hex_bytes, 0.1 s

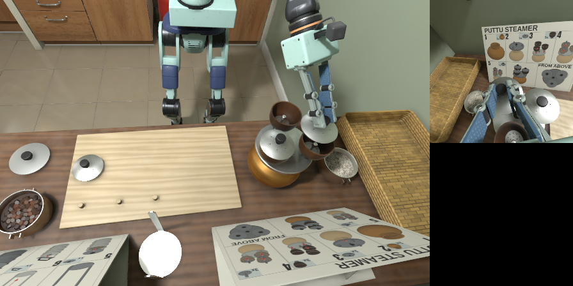R 280 386 323, 39 68 -62, -85 -1 -53, 22. Camera 684, 8 85 53, 100 -9 0

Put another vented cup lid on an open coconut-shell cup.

7EF7DF827800800800EB2
